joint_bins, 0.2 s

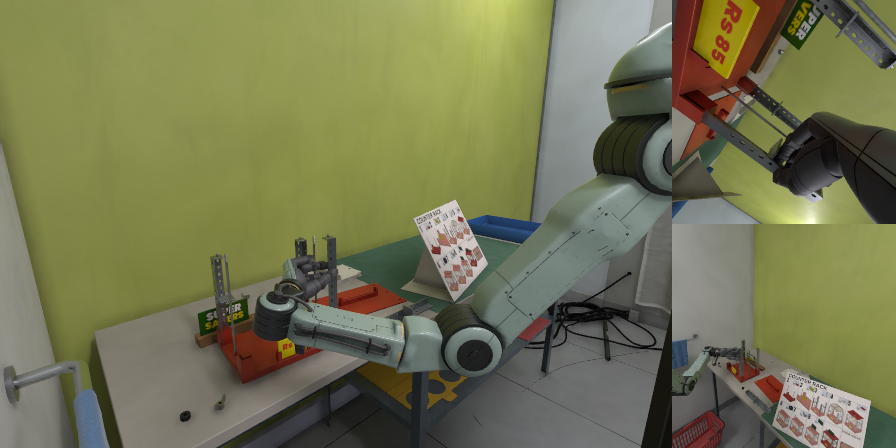R joints -8 34 70 -93 -98 -15, 628 -174 208, -61 -79 2, 79 -61 0, 0, tips 20 47 149, 31 64 150, 7 64 150, -13 51 67. Torso joints 580. Base. Camera 447 618 528, 19 -95 -24, -98 -19 -2

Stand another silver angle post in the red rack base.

128 128 125 128 128 131 0 128 128 128 128 128 128 128 128 128 128 128 128 128 128 128 128
